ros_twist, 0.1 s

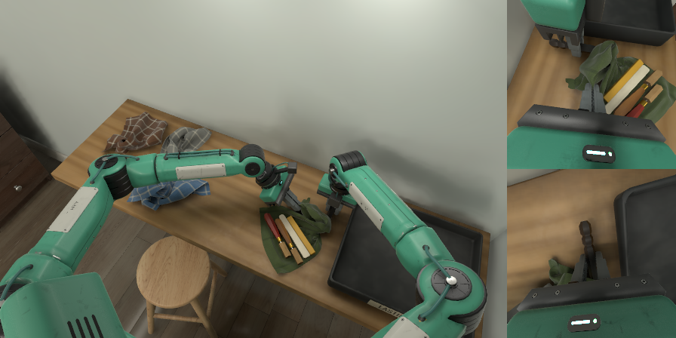R 708 -173 25, 0 -1 -100, -4 -100 1, 17. L 661 -74 38, 8 -67 -74, -100 -2 -8, 2. Base. Camera 133 -191 927, 53 26 -80, 44 -90 0

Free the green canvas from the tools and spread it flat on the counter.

right_twist: {linear: {x: 0.002, y: -0.009, z: 0.003}, angular: {x: 0.00, y: 0.00, z: 0.00}}
right_gripper: {position: 0.000}
left_twist: {linear: {x: 0.000, y: 0.000, z: 0.000}, angular: {x: 0.00, y: 0.00, z: 0.00}}
left_gripper: {position: 0.000}
cmd_vel: {linear: {x: 0.000, y: 0.000}, angular: {z: 0.00}}
